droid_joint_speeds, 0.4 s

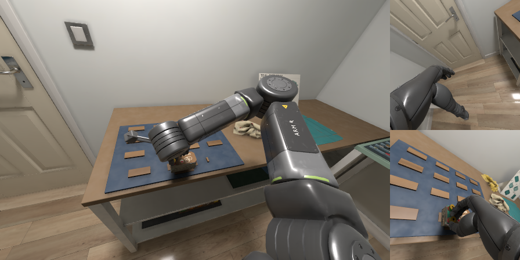R joints 124 45 -111 133 71 -99 129, 425 -213 77, 0 1 -100, 71 -70 0, 10, tips 15 34 124, 23 59 125, 6 59 125, -10 43 55, -22 42 50. L joints 133 85 -78 105 92 -98 20, 404 450 289, 0 0 -100, -100 0 0, 96, tips 15 12 123, 21 -106 124, 4 -106 125, -13 -107 122, -28 -104 102. Torso joints 178. Base. Head -38 30. Camera 150 -54 472, 59 -53 -61, -60 -79 11

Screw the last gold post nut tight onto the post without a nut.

[0.27, -0.52, -0.42, -0.65, 1.06, -0.04, 1.31, 1.00, 0.000, 0.000, 0.000, 0.000, 0.000, 0.000, 0.000, 0.000, 0.000, 0.000, 0.000, 0.000, 0.000, 0.000, 0.000, 0.01, -0.01, 0.01, 0.00, 0.00, -0.01, 0.01, 0.00, 0.000, 0.000, 0.000, 0.000, 0.000, 0.000, 0.000, 0.000, 0.000, 0.000, 0.000, 0.000, 0.000, 0.000, 0.000, -0.002, 0.000, 0.000, 0.000, 0.00, 0.00]
